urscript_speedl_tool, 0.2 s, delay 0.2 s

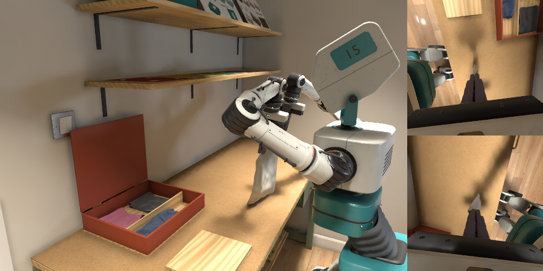R 350 337 1297, -20 98 2, 85 18 -50, 2. L 225 338 1087, -11 98 15, -85 -18 50, 2. Base. Camera 596, 0 25 97, 100 1 0

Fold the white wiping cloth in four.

speedl(in_tool([-0.005, 0.010, -0.056, 0.02, 0.02, -0.01]), a=5) # right
rq_move(247) # right
speedl(in_tool([-0.004, -0.015, -0.056, -0.04, 0.01, 0.01]), a=5) # left
rq_move(248) # left
set_base([0.000, 0.000, 0.00])
